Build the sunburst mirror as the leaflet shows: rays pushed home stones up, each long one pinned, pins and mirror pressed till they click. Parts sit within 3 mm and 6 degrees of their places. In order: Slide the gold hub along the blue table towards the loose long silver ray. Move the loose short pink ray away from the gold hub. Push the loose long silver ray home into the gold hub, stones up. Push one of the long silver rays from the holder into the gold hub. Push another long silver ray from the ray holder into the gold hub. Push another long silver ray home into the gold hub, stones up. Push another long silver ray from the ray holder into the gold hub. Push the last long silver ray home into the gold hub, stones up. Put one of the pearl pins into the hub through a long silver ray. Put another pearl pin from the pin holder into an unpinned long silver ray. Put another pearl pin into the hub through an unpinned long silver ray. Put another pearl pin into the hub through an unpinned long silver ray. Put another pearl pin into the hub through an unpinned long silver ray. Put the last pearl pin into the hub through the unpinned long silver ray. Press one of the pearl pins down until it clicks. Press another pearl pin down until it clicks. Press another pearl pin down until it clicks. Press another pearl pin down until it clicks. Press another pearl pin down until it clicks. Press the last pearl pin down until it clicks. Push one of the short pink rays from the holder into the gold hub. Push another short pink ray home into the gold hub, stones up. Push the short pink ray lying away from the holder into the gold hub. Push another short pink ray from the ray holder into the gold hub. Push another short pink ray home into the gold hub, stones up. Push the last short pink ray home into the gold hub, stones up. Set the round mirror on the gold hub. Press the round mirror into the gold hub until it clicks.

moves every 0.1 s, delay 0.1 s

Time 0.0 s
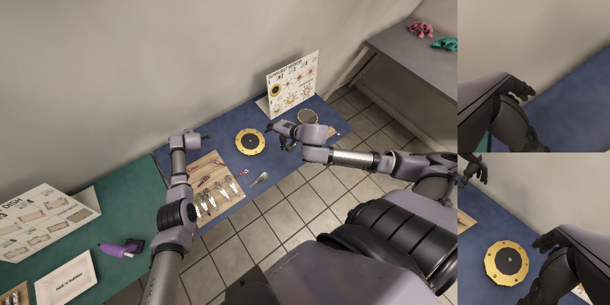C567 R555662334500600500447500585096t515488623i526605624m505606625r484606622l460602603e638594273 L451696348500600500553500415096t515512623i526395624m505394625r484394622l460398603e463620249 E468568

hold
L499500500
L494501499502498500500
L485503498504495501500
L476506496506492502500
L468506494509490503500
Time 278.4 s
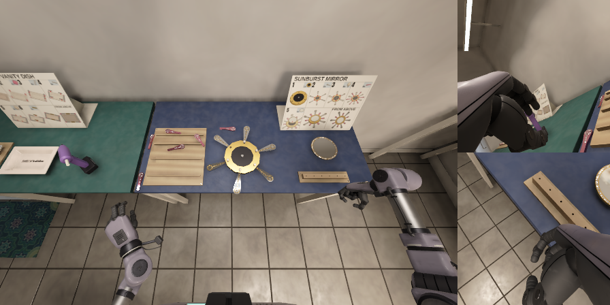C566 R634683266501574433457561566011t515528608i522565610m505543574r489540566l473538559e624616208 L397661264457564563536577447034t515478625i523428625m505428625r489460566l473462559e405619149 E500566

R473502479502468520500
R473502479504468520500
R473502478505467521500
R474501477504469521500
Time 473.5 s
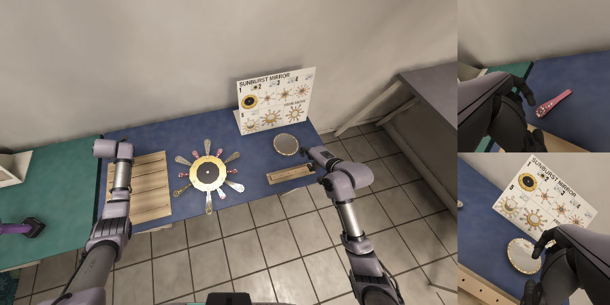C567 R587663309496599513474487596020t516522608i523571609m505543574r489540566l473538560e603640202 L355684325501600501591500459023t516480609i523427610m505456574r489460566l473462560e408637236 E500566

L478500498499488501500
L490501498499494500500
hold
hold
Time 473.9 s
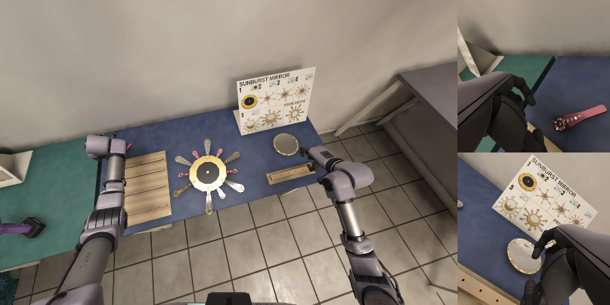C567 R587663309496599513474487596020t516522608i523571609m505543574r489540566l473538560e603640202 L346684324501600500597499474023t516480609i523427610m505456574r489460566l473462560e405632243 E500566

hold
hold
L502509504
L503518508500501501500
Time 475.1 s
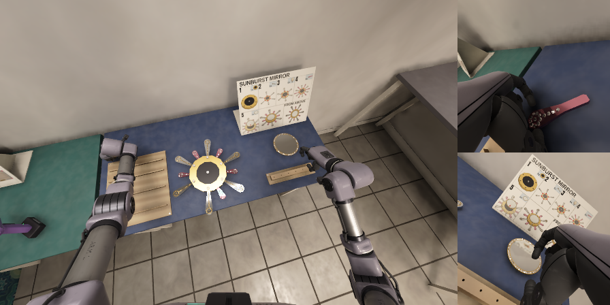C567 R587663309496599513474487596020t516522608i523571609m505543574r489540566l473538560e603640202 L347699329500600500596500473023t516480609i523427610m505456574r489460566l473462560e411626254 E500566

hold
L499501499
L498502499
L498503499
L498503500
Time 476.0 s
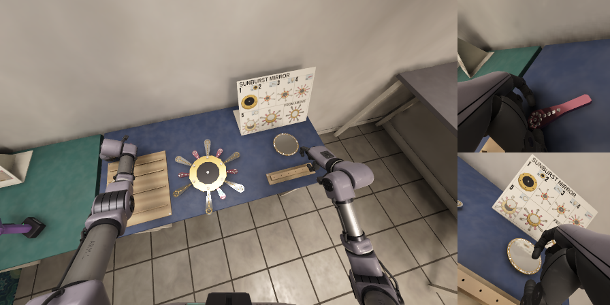C567 R587663309496599513474487596020t516522608i523571609m505543574r489540566l473538560e603640202 L347699329500600500596500473023t516480609i523427610m505456574r489460566l473462560e411626255 E500566

hold
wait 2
Lt500496500i500504500
Lt500494500i500505500
Lt500495500i500505500
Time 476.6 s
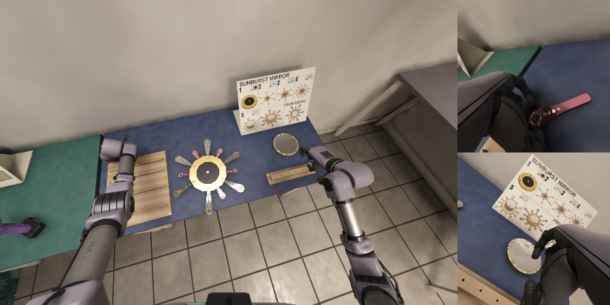C567 R587663309496599513474487596020t516522608i523571609m505543574r489540566l473538560e603640202 L347699329500600500596500473022t516479609i523428610m505456574r489460566l473462560e411626255 E500566

Li500505500
Li500505500
Li500505500
L500501500t500502499i500501499
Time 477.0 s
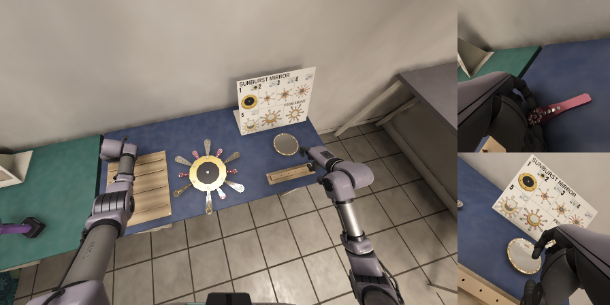C567 R587663309496599513474487596020t516522608i523571609m505543574r489540566l473538560e603640202 L347699329500600500596500473014t516475609i523434610m505456574r489460566l473462560e411626255 E500566

Lt500495498i499506497m500500499r500500499l500500499
L500502500t501487495i499511494m500500497r500500497l500500497
Lt502482494i499515492
L501502500t502484494m500500497r500500497l500500498
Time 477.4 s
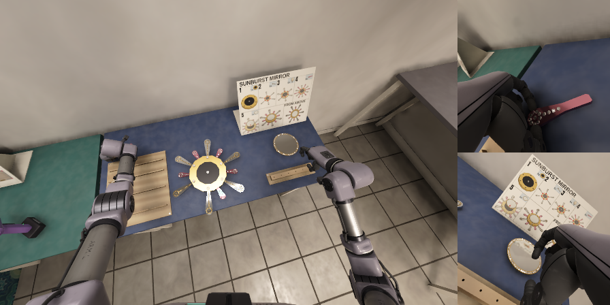C567 R587663309496599513474487596020t516522608i523571609m505543574r489540566l473538560e603640202 L347700329500600500596500473012t515474608i522437609m505456573r489460565l473462559e411625255 E500566

Lt503482493i499517492m500500497r500500497l500500498
Lm500500497l500500498
Li499517491m500500497r500500497l500500498
Lm500500497l500500498
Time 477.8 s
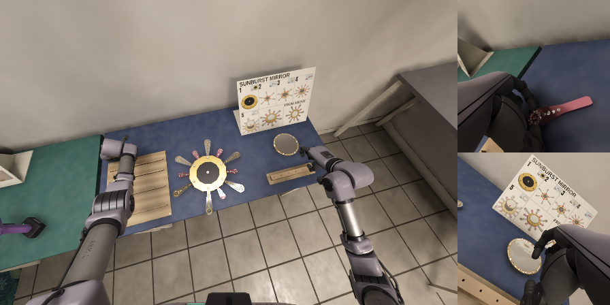C567 R587663309496599513474487596020t516522608i523571609m505543574r489540566l473538560e603640202 L347699329500600500596501473012t514473608i522437609m505456569r489460561l473462556e411625256 E500566

Lm500500497r500499497l500499498
hold
L501497500t504482492m500500497r500499498l500499498
L501491499
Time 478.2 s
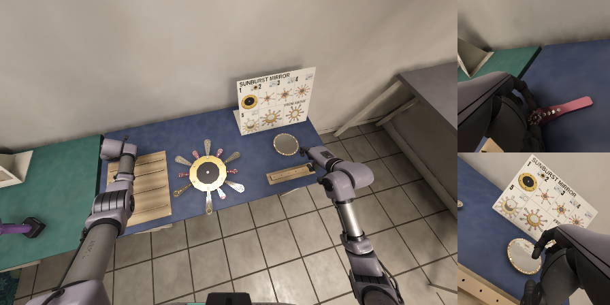C567 R587663309496599513474487596020t516522608i523571609m505543574r489540566l473538560e603640202 L347699329500600500596501473012t514473608i522437609m505456565r488459558l473461553e411625256 E500566

L500483499
L499477499m500499499r500499499l500499499
L499474500
L500472500
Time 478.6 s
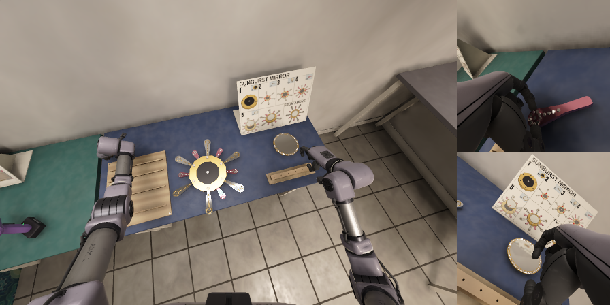C567 R587663309496599513474487596020t516522608i523571609m505543574r489540566l473538560e603640202 L347693329499600500596501473012t515473609i522437609m505456563r488458556l472461552e410628251 E500566

L505477498
L512487492
L523496485499499500500
L535503477
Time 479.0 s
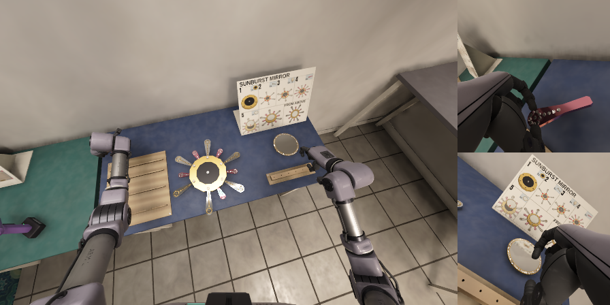C567 R587663309496599513474487596020t516522608i523571609m505543574r489540566l473538560e603640202 L349683327499600500596501473012t515473609i522437610m505455562r488458556l472460551e408632245 E500566

L544506472500498499500
L548507469500498499500
L547506470500498499500
L545506472
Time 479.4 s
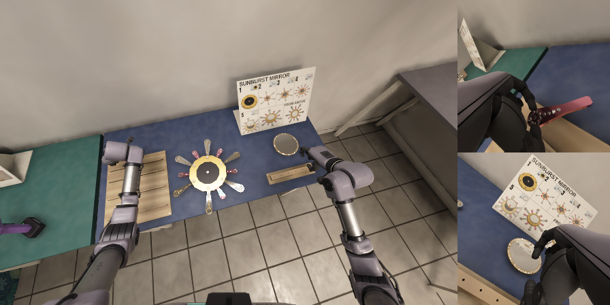C567 R587663309496599513474487596020t516522608i523571609m505543574r489540566l473538560e603640202 L367685316500600500597501476012t515473609i522437610m505455562r488458556l472460551e414643230 E500566

L537505477499499500500
L526504484499499500500
L513502492
L505501497
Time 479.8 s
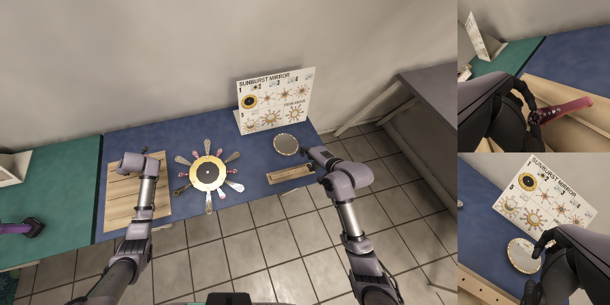C567 R587663309496599513474487596020t516522608i523571609m505543574r489540566l473538560e603640202 L383687306499600500597500477012t515473609i522437610m505455562r488458556l472460551e423649220 E500566

hold
hold
hold
B499498500
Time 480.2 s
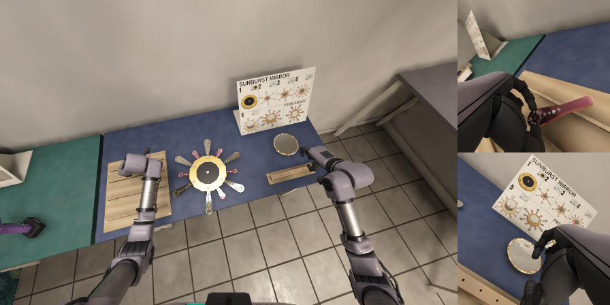C567 R587663309496599513474487596020t516522608i523571609m505543574r489540566l473538560e603640202 L385687305500600500597500478012t515473609i522437610m505455562r488458556l472460551e424649219 E500566

B494492500
B488482500
B482473499
B476464499
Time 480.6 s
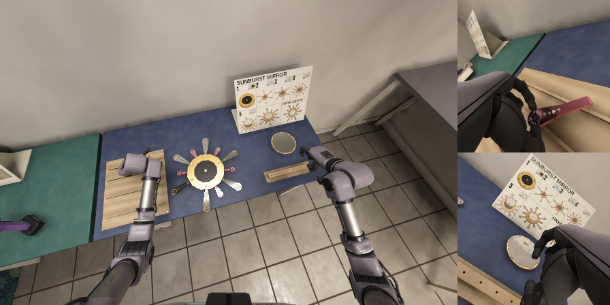C566 R588660314496599513475487596020t516522608i523571609m505543574r489540566l473538560e602637208 L385684310500600500597500477012t515473609i522437610m505455562r488458556l472460551e423646225 E500566

B472458499
B468452499
B466450499
B464446499
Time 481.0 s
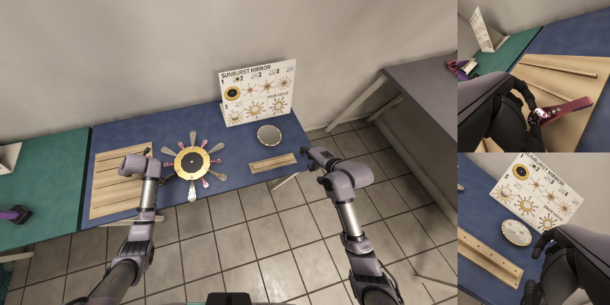C566 R586662308496599513476487596020t516522608i523571609m505543574r489540566l473538560e598639202 L384686306500600500597500476012t515473609i522437610m505455562r488458556l472460551e419648222 E500566

B464447499
B464447499
B467451499
B470455499
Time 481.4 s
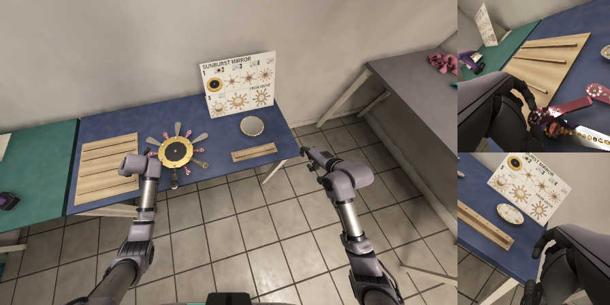C566 R589663310496599513474487596020t516522608i523571609m505543574r489540566l473538560e602639204 L387687305500600499597500478012t515473609i522437610m505455562r488458556l472460551e424649221 E500566

B474461500
B478467500
B483475499
B489484499
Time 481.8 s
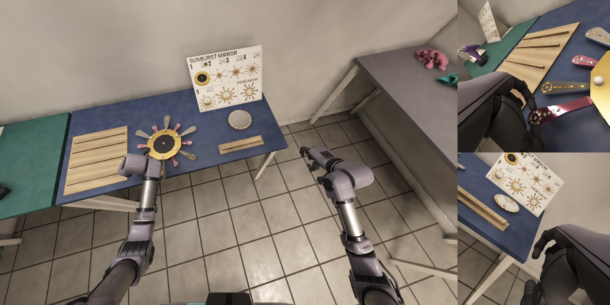C565 R588664316496599513475487596020t516522608i523571609m505543574r489540566l473538560e601641210 L385688312500600500597500477012t515473609i522437610m505455562r488458556l472460551e423651228 E500566

B496493500
hold
hold
Lt505482492r500499500
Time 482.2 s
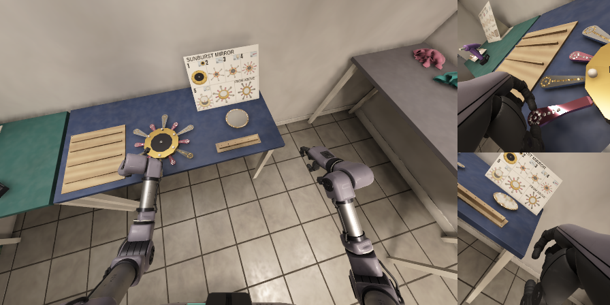C566 R587665310496599513476486596020t516522608i523571609m505543574r489540566l473538560e602641203 L385688308500600500597500476012t515473609i522437610m505455562r488458556l472460551e424651222 E500566

hold
hold
hold
L499505500500499500500
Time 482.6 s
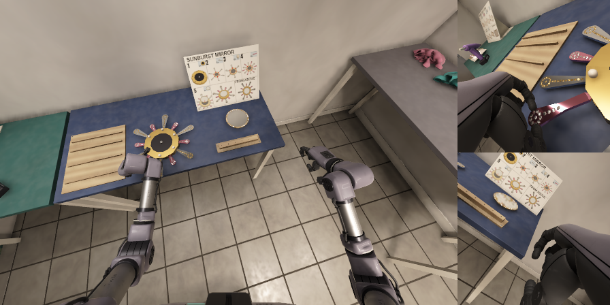C566 R588665310496599513476487596020t516522608i523571609m505543574r489540566l473538560e602641203 L385688308500600500597500476012t516474609i522437610m505455562r488457556l472460551e424651222 E500566

L499510500499498500500
L498515500499498500500
L498518500499498500500
L499516500
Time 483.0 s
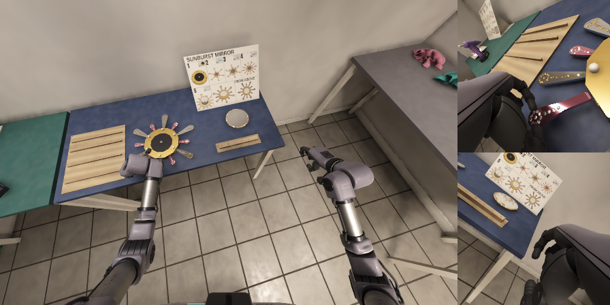C566 R588665310496599513476487596020t516522608i523571609m505543574r489540566l473538560e602641203 L384694308500600498598500479012t516474609i522437610m505455562r488457556l472460551e424651223 E500566

L500512500
L500506500
L500502500
hold
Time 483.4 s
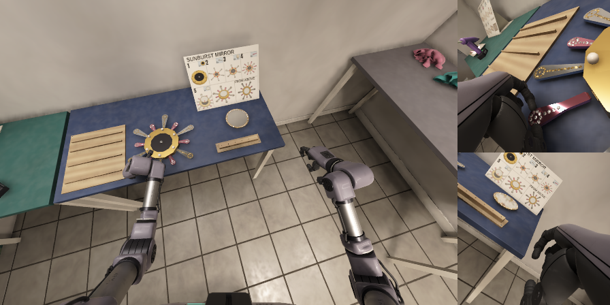C566 R588665310496599513476487596020t516522608i523571609m505543574r489540566l473538560e602641203 L384698308500600498598500480012t516474609i522437610m505455562r488457556l472460551e425651223 E500566

hold
L501500502500501500500
L501500503500502500500
hold
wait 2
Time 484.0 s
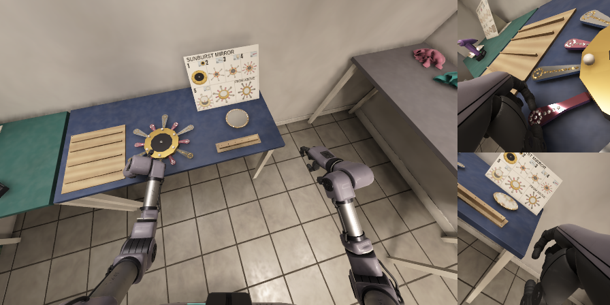C566 R588665310496599513476487596020t516522608i523571609m505543574r489540566l473538560e602641203 L385698309500600498598500478012t516474609i522437610m505455562r488457556l472460551e426651224 E500566

hold
hold
hold
L499501499499500500500
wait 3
L501500501
L501500502
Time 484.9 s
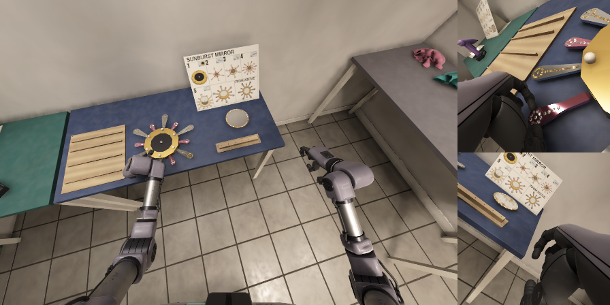C566 R588665310496599513476487596020t516522608i523571609m505543574r489540566l473538560e602641203 L384698309500600497598500478012t516474609i522437610m505455562r488457556l472460551e425651224 E500566

L501500502
L501500502
L501500502
L502499503
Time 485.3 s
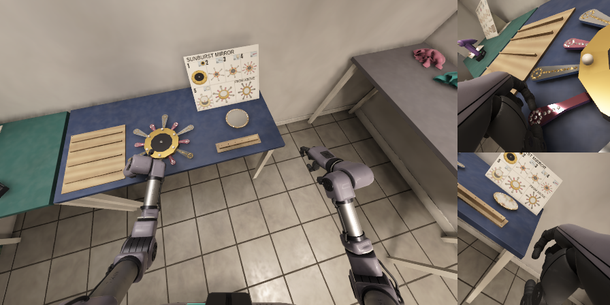C566 R588665310496599513476487596020t516522608i523571609m505543574r489540566l473538560e602641203 L385698309500600497598500478012t516474609i522437610m505455562r488457556l472460551e426651225 E500566

L502499503
L502500504
L502500505t502482492
L502500506501501500500
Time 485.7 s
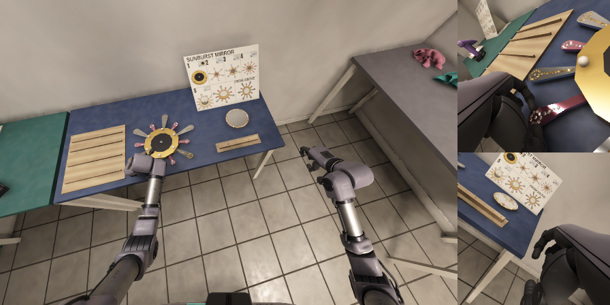C566 R588665310496599513476487596020t516522608i523571609m505543574r489540566l473538560e602641203 L386698311500600497598500478012t516474609i522437610m505455562r488457556l472460551e427650226 E500566

L503500505
L503500504500500500500
L500500500
hold
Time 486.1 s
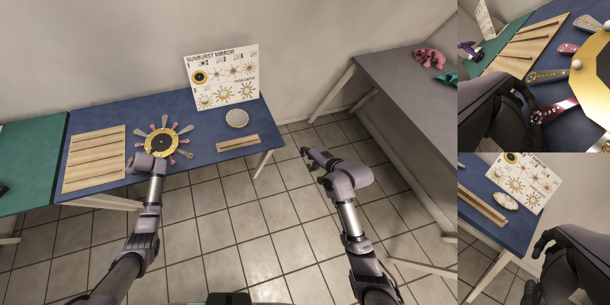C567 R588665310496599513476487596020t516522608i523571609m505543574r489540566l473538560e602641203 L387698313500600498597500477012t515473609i522437610m505455562r488457556l472460551e428650228 E500566

hold
hold
hold
hold
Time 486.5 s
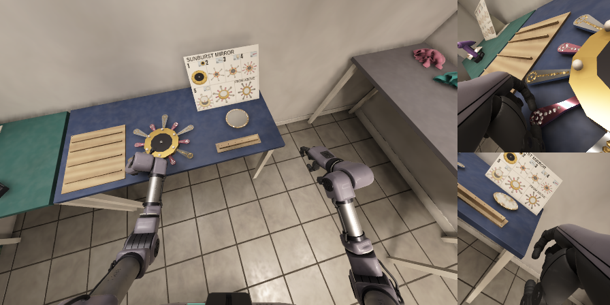C566 R588665310496599513476487596020t516522608i523571609m505543574r489540566l473538560e602641203 L386698312500600498597500477012t515473609i522437610m505455562r488457556l472460551e427650227 E500566

hold
L500500501
L501500503
L502500504
L503500505
L502500505
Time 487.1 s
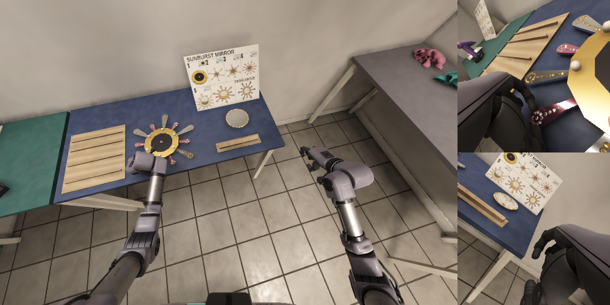C567 R588665310496599513476487596020t516522608i523571609m505543574r489540566l473538560e602641203 L387698314500600497597500477012t515473609i522437610m505455562r488457556l472460551e428650228 E500566

L502500505
L500500499
hold
hold
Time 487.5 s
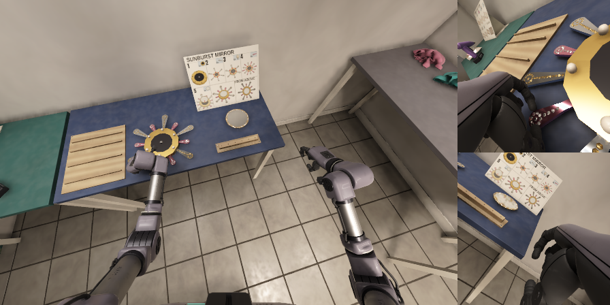C566 R588665310496599513476487596020t516522608i523571609m505543574r489540566l473538560e602641203 L387698314500600498597500477012t515473609i522437610m505455562r488457556l472460551e428650229 E500566

hold
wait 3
L500500502
L500500503t505481491
L501500503
